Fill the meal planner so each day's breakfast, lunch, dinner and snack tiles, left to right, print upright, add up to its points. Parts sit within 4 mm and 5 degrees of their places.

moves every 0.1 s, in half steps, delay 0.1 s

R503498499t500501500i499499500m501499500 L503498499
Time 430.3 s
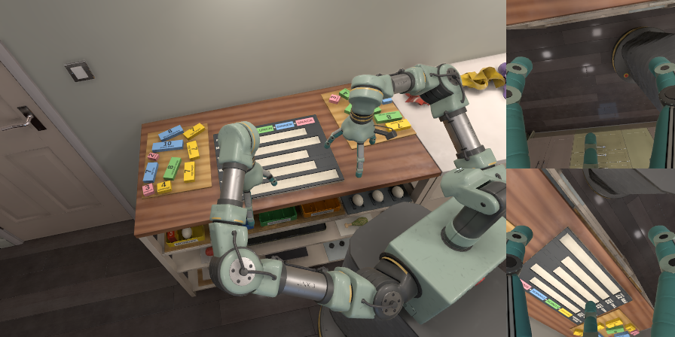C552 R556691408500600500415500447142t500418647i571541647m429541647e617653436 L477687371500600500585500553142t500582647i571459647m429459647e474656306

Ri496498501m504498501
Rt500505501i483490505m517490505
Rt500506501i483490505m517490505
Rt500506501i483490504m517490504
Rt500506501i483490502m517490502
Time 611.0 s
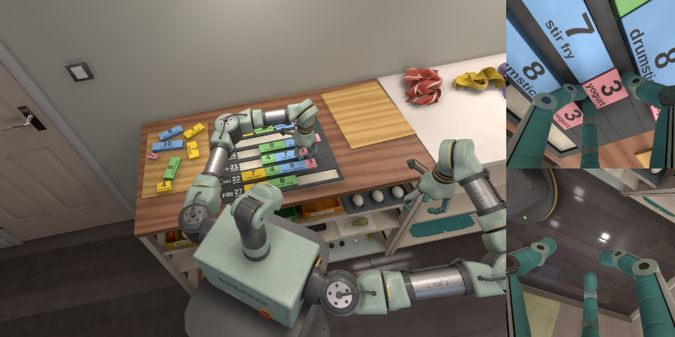C552 R608717375500600500600500510048t500446647i518511647m481510647e619680309 L525751458501600500481500598031t500548646i510494647m491493647e454696448

hold
Lt500510499i507496499m493496499
Lt500515499
Lt500519498i507496499m493496499
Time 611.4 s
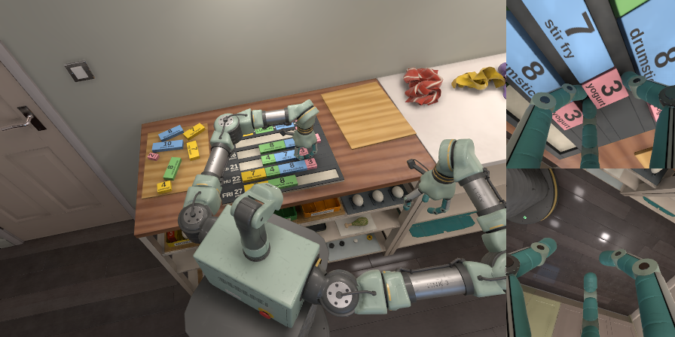C552 R608717375500600500600500510048t500446647i518511647m481510647e619680309 L525751458501600501481500598036t500551646i512493646m490492646e454696448

Lt500506500i507496501m491495501
Lt500502501i502499501m496498501
Lt500496502i500500501m499499501
Lt500492502i498501501m501501501
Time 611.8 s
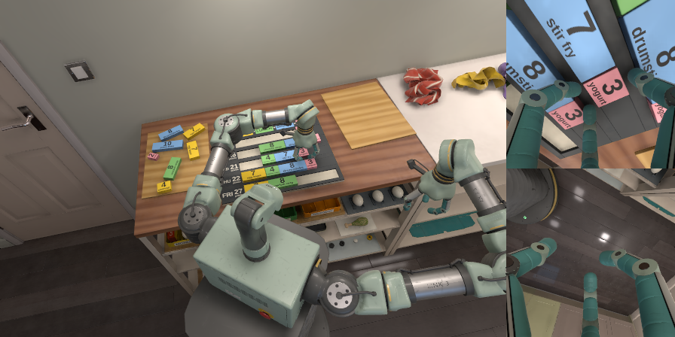C552 R608717375500600500600500510048t500446647i518511647m481510647e619680309 L525751458501600501481500598051t500557646i519489646m482488646e454696448

Lt500490501
Lt500495500
Lt500502499i500500499m500501500
Lt500505499i501500500
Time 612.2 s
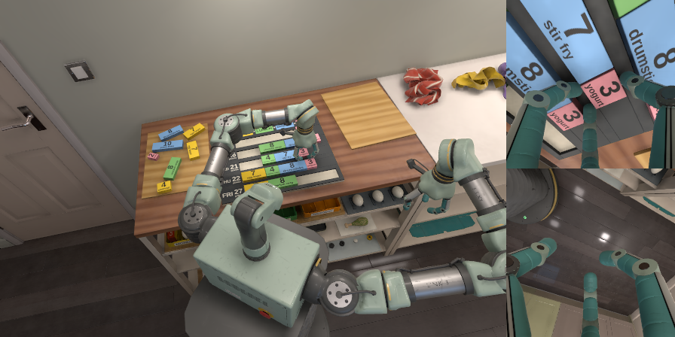C552 R608717375500600500600500510048t500446647i518511647m481510647e619680309 L525751459501600501481500598043t500548648i517490647m483489647e454696448

Lt500505499i501500500
hold
L498494499
L498486499m499500500
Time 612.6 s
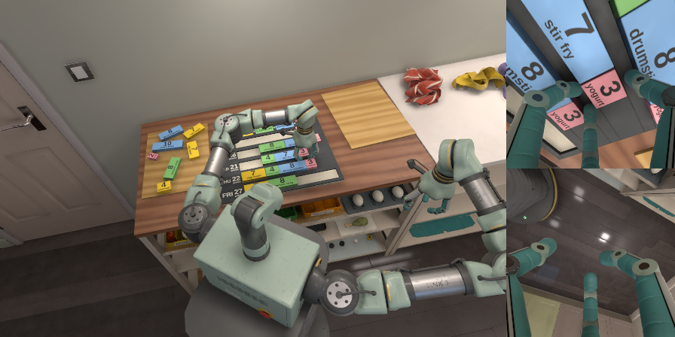C552 R608717375500600500600500510048t500446647i518511647m481510647e619680309 L525751458501600501481500598047t500554647i518490647m482489647e454696448

L497478498
L491470499
L476468504
L453466511500498500500
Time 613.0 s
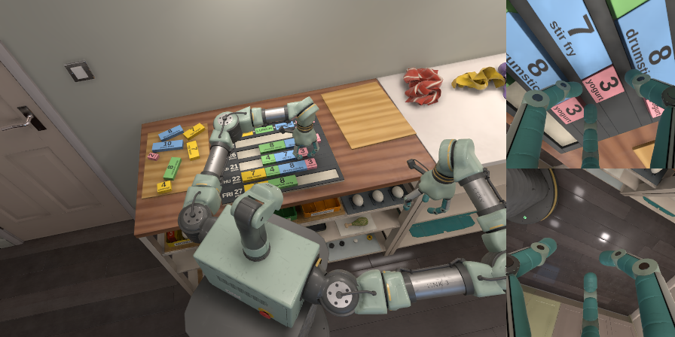C552 R608717375500600500600500510048t500446647i518511647m481510647e619680309 L524747458501600501481500598048t500554646i518490647m482489647e454694448

L425472519500496500500
L397478530500492500500
L376486537500492500500
L364490538498492499500
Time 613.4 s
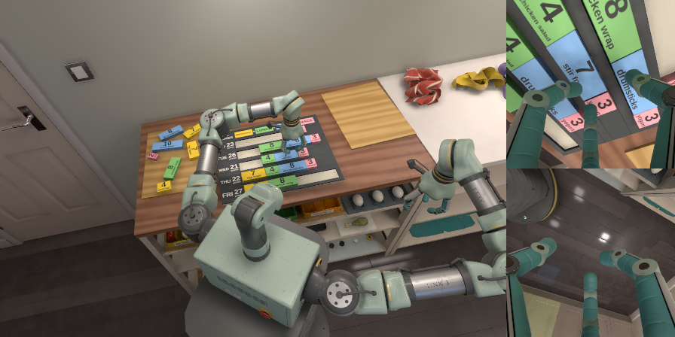C552 R608717375500600500600500510048t500446647i518511647m481510647e619680309 L510742463501600501478499597048t500554646i518490647m482489647e442691449

L361494539499492502500
L361496539499492502500
L364498538499492502500
L361498539500492500500
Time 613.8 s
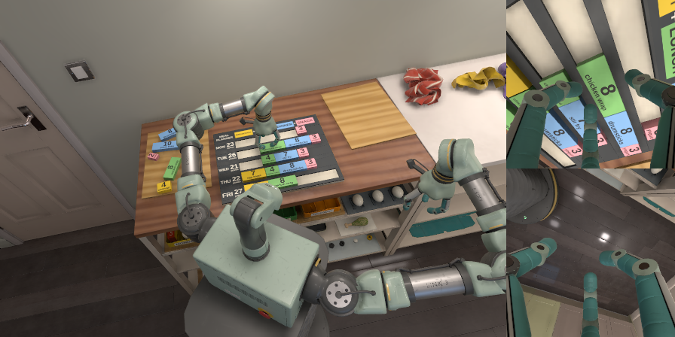C552 R608717375500600500600500510048t500446647i518511647m481510647e619680309 L484741471501600500473500596048t500554646i518490647m482489647e419690448

L361498539500490500500
L361498539500490500500
L363498540499492502500
L363498540499492502500
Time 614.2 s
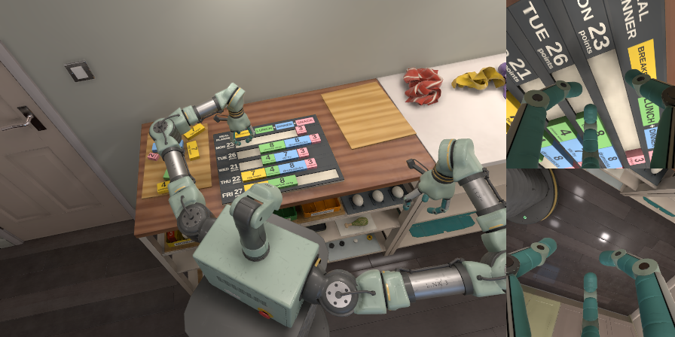C552 R607717375500600500600500510048t500446647i518511647m481510647e619680309 L458742478501600500467500594048t500554646i518490647m482489647e399691442

L363496540501492503500
L362498537502490501500
L364498538502492501500
L364498538500492500500
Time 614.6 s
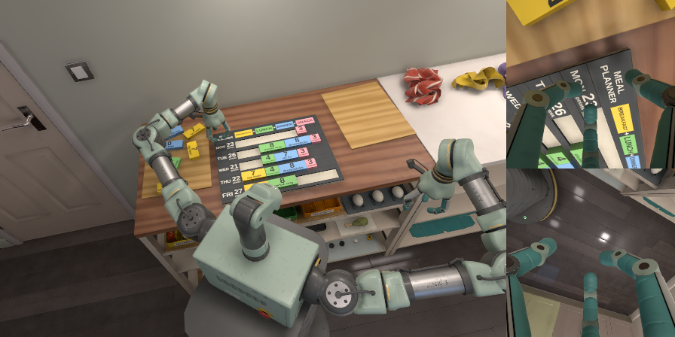C552 R607717375500600500600500510048t500446647i518511647m481510647e619680309 L432742486501600500462500592048t500554646i518490647m482489647e386691434

L364498538499492502500
L364500538499490502500
L364504538501490503500
L364508538502492501500
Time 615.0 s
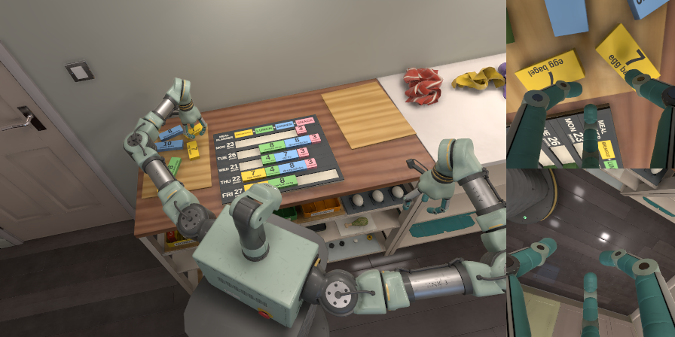C552 R607717375500600500600500510048t500446647i518511647m481510647e619680309 L406742494501600499456501590048t500554646i518490647m482489647e379692430

L373510535502492501500
L388512530
L415510523501496503500
L443508517501496503500
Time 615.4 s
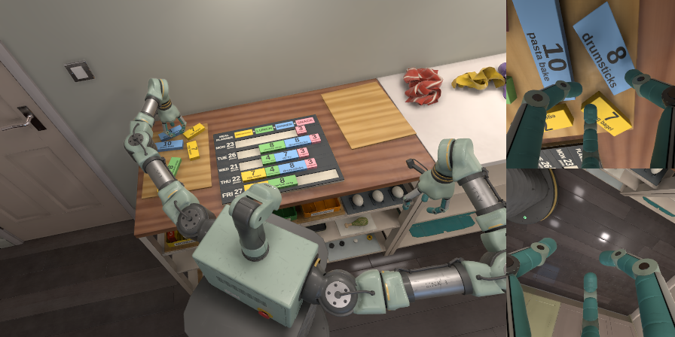C552 R607717375500600500600500510048t500446647i518511647m481510647e619680309 L382745501501600500452501588048t500554646i518490647m482489647e379692430

L469502509
hold
hold
hold
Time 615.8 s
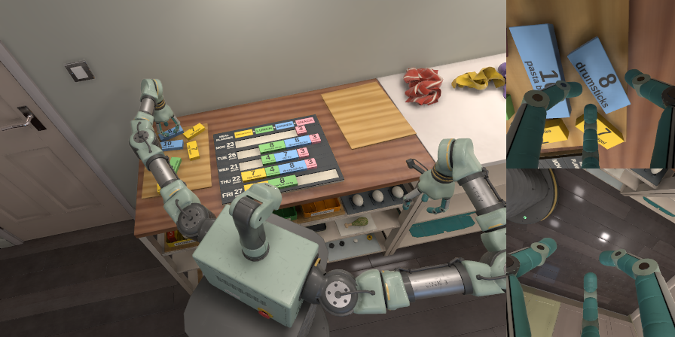C552 R607717375500600500600500510048t500446647i518511647m481510647e619680309 L376746503500600500451500587048t500554646i518490647m482489647e382693433

hold
hold
L502496497
L505496496
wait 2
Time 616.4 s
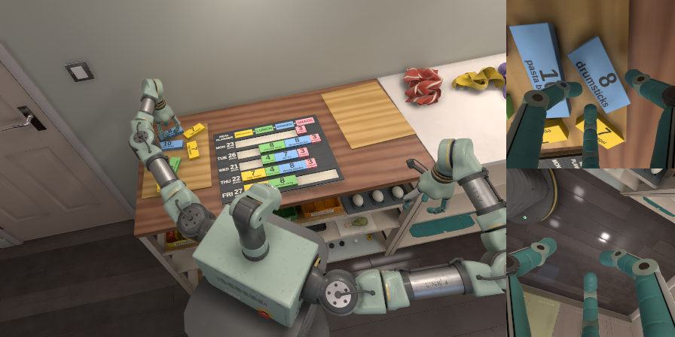C552 R607717375500600500600500510048t500446647i518511647m481510647e619680309 L377746503500600500451500587048t500554646i518490647m482489647e382693432

hold
L500504496
L500514496
L500522496
L502522497
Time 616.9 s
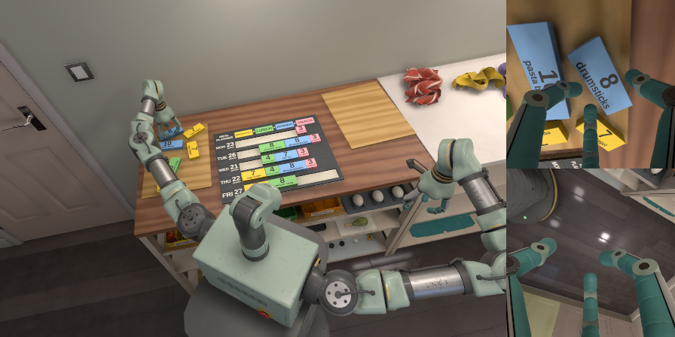C552 R607717375500600500600500510048t500446647i518511647m481510647e619680309 L377748502500600500451500587048t500554646i518490647m482489647e382693432

L501516498
L501510498
L499504497
hold
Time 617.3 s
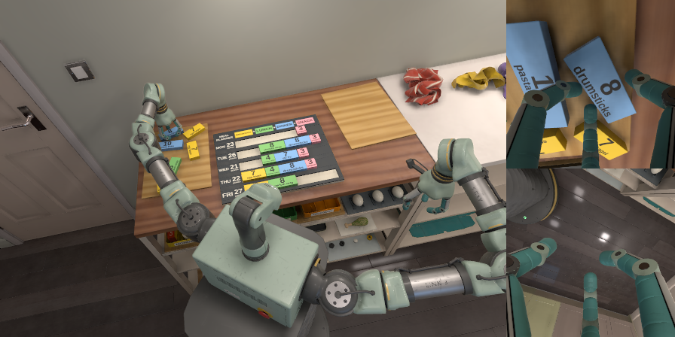C552 R607717375500600500600500510048t500446647i518511647m481510647e619680309 L377751503500600500451500587048t500554646i518490647m482489647e381695432

hold
hold
L502496497t500493500i492504500m508505500
hold
hold
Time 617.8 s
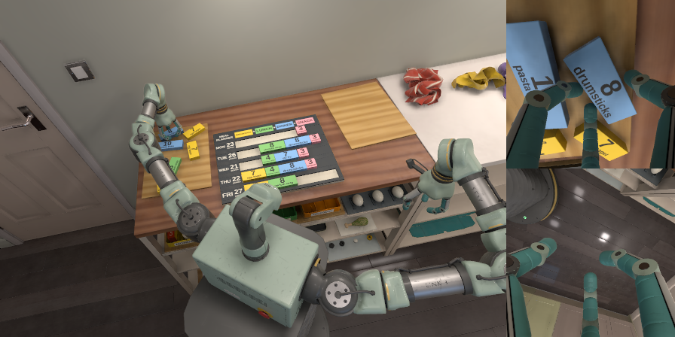C552 R607717375500600500600500510048t500446647i518511647m481510647e619680309 L377751502500600500451500587042t500551647i515491647m484491647e381695432

Lt500496500i496503499m505503499
Lt500494500i496504498m506504498
Lt500492500i495505497m507505496
Lt500490500i495506497m508507496
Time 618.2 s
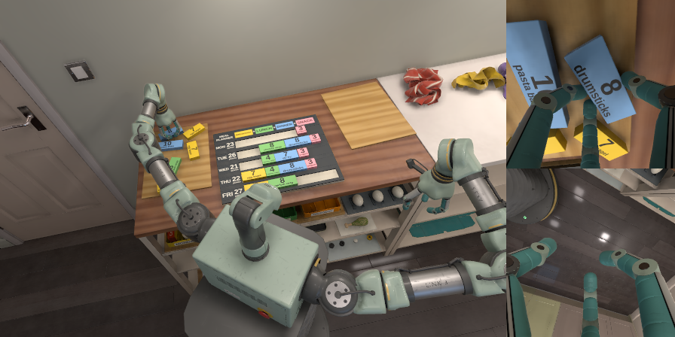C552 R607717375500600500600500510048t500446647i518511647m481510647e619680309 L377751502500600500451500587034t500549647i511493647m489493648e381695432

Lt500488499i494507496m508508494
Lt500487498m507509494
Lt500486497i494507495m506510494
hold
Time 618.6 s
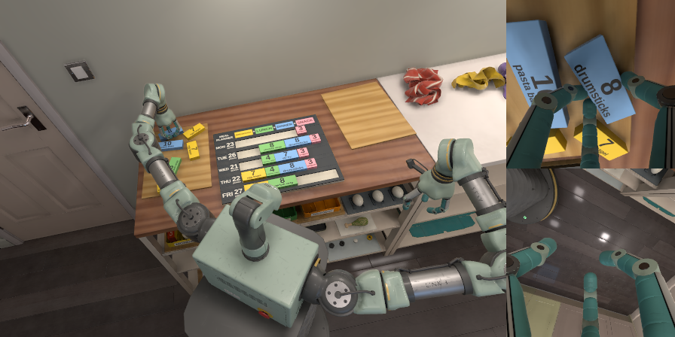C552 R607717375500600500600500510048t500446647i518511647m481510647e619680309 L377751502500600500451500587032t500548647i510494647m491493646e381695432

hold
L500488496
L500478496
L504466498
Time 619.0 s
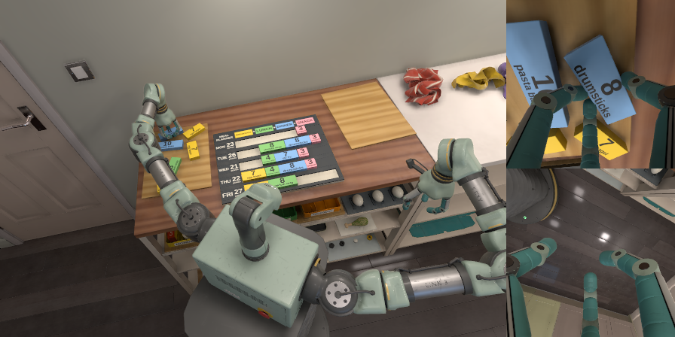C552 R607717375500600500600500510048t500446647i518511647m481510647e619680309 L377751502500600500451500587032t500548647i510494646m491493646e381695432

L509460496
L529458494500502500500
L550462491500504500500
L580470488498506499500
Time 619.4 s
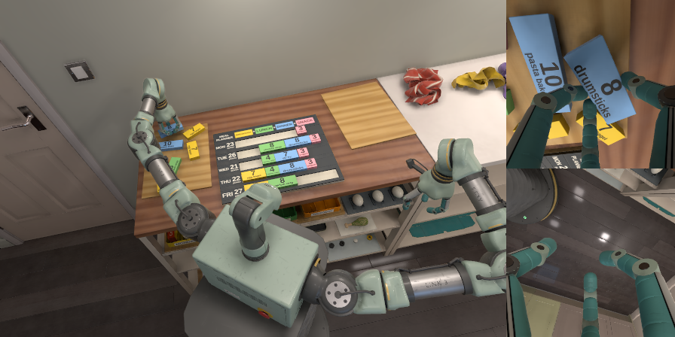C552 R607717375500600500600500510048t500446647i518511647m481510647e619680309 L380744502500600500451500587032t500548647i510494646m491493646e382692432

L603478486498508499500
L623484484498510499500
L631488482498510499500
L634492481497510498500
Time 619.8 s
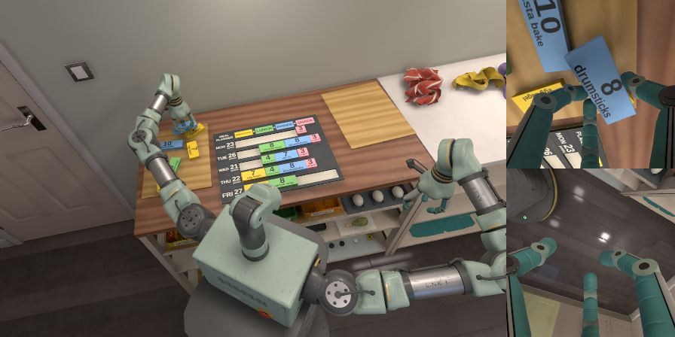C552 R607717375500600500600500510048t500446647i518511647m481510647e619680309 L400741500500600499456501590032t500548647i510494646m491493646e382691432

L633496483497510498500
L633498483497510498500
L633498483499510497500
L633496483499510497500
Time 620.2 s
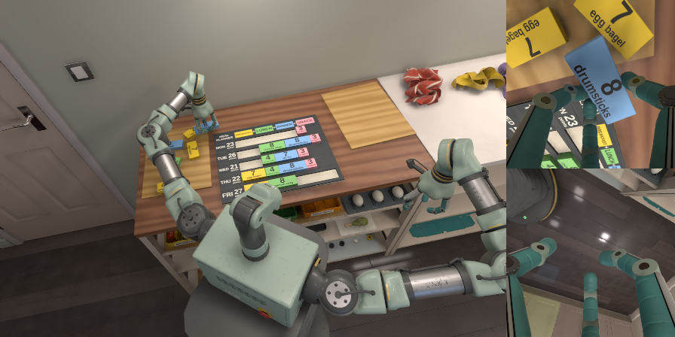C552 R607717375500600500600500510048t500446647i518511647m481510647e619680309 L425741497501600497462503593032t500548647i510494646m491493646e389690437

L631496482498510499500
L633496483497510498500
L633496483497508498500
L633496483498508499500
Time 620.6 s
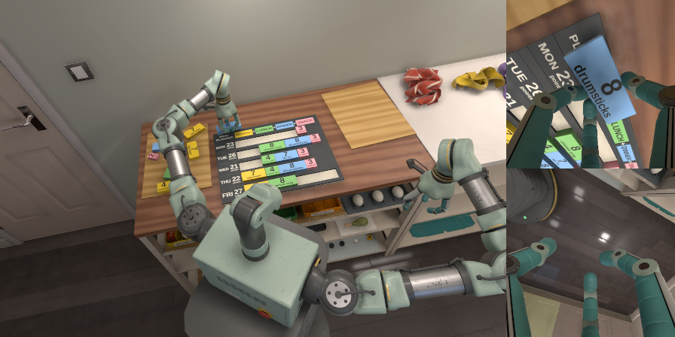C552 R607717375500600500600500510048t500446647i518511647m481510647e619680309 L450741494501600495468505595032t500548647i510494646m491494646e402690443

L631496482498510499500
L631500482498510499500
L630502484498510499500
L630504484498510499500
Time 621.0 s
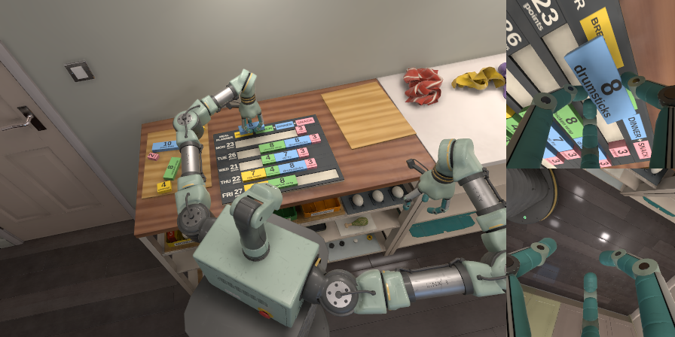C552 R607717375500600500600500510048t500446647i518511647m481510647e619680309 L475741491501600493474507596032t500548647i510494646m491494646e420689448

L628506483498510499500
L615508484499508497500
L596508486499506497500
L567506490499504497500
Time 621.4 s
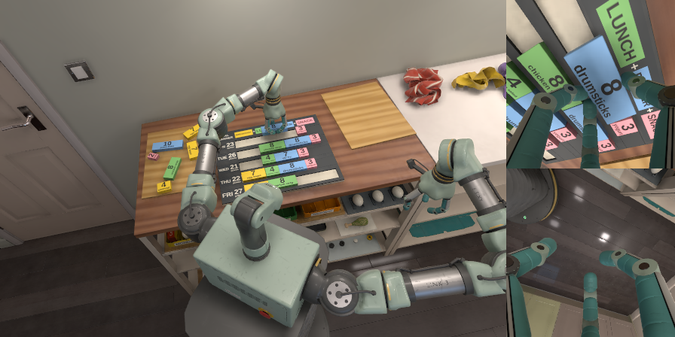C552 R608717375500600500600500510048t500446647i518511647m481510647e619680309 L499743489501600492480508598032t500548647i510494646m491494646e441690449

L542504493500504500500
hold
L504498498
L497498498501500498500
